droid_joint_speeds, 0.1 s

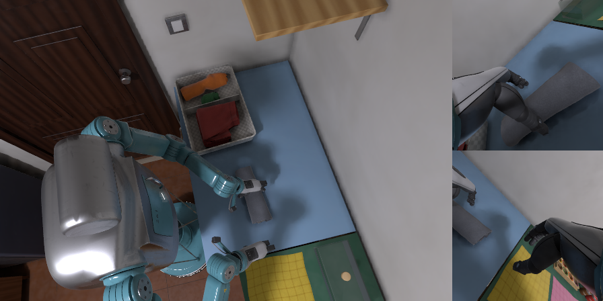R joints 19 53 -32 139 21 -83 55, 407 -238 993, 11 1 -99, 99 0 11, 54, tips 15 12 125, 21 81 126, 4 81 125. L joints 35 4 -58 89 -3 -82 58, 475 -8 868, 0 0 -100, -100 0 0, 96, tips 15 11 123, 21 -101 126, 4 -105 126. Torso joints 383. Base. Camera 363 -256 2044, 5 37 -93, 95 -32 -7

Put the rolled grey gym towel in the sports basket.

[0.00, 0.00, 0.00, 0.00, 0.00, 0.00, 0.00, 0.44, 0.000, 0.000, 0.000, 0.000, 0.000, 0.000, 0.000, 0.000, 0.000, -0.02, 0.00, -0.01, -0.07, -0.02, 0.08, 0.02, 0.00, 0.000, 0.000, 0.000, 0.000, 0.000, 0.000, 0.000, 0.000, 0.000, 0.000, 0.000, 0.000, 0.00]
